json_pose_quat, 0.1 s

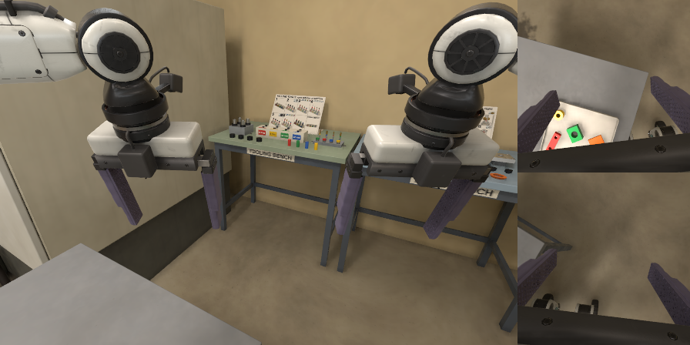R 497 -170 326, 26 0 -97, 0 -100 0, 128. L 498 170 326, 26 0 -97, -1 -100 0, 128. Base. Head 4 24. Camera 163 6 560, 91 7 -40, 7 -100 0
{"right": {"position": [0.497, -0.170, 0.326], "rotation": [0.002, -0.991, 0.000, -0.132], "gripper": 0.128}, "left": {"position": [0.498, 0.170, 0.326], "rotation": [0.000, -0.991, 0.003, -0.131], "gripper": 0.128}, "base": [0.000, 0.000, 0.000], "head": [0.072, 0.414]}

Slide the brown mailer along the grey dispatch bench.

{"right": {"position": [0.497, -0.169, 0.326]}, "left": {"position": [0.498, 0.171, 0.326]}, "base": [0.000, 0.000, 0.064]}
